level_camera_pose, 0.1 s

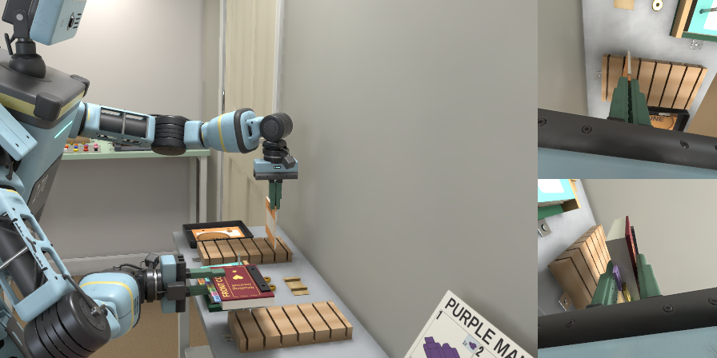R -85 551 1144, 96 2 27, 1 -100 0, 23. L 35 492 1490, 2 100 -3, -99 2 -17, 2. Base. Camera 665, 1 27 96, 100 -4 0
R479638536596502527501400500023 L509623623502600497401502483002 B500500500

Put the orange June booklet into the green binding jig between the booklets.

R479637536596501527501400501000 L506621621504600493400504499000
